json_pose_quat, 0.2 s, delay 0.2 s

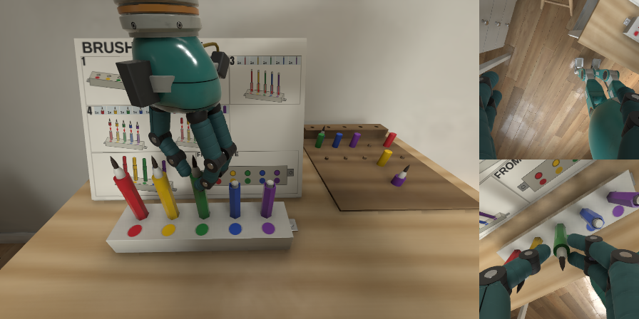R 373 -53 127, -1 -1 -100, -78 -62 1, 18, tips 0 -18 145, 12 17 147, -12 17 146. L 313 358 418, 0 -1 -100, 1 -100 1, 126, tips 0 75 145, 12 -74 147, -12 -74 147. Base. Head -24 37. Camera 188 -35 278, 73 -33 -60, -41 -91 0
{"right": {"position": [0.373, -0.053, 0.127], "rotation": [0.005, 0.900, -0.436, -0.001], "gripper": 0.018, "thumb": [0.000, -0.018, 0.145], "index": [0.012, 0.017, 0.147], "middle": [-0.012, 0.017, 0.146]}, "left": {"position": [0.313, 0.358, 0.418], "rotation": [0.003, 1.000, 0.003, 0.000], "gripper": 0.126, "thumb": [0.000, 0.075, 0.145], "index": [0.012, -0.074, 0.147], "middle": [-0.012, -0.074, 0.147]}, "base": [0.000, 0.000, 0.000], "head": [-0.420, 0.640]}

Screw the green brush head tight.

{"right": {"gripper": 0.000, "thumb": [0.000, -0.017, 0.145], "index": [0.012, 0.013, 0.147], "middle": [-0.012, 0.009, 0.146]}}
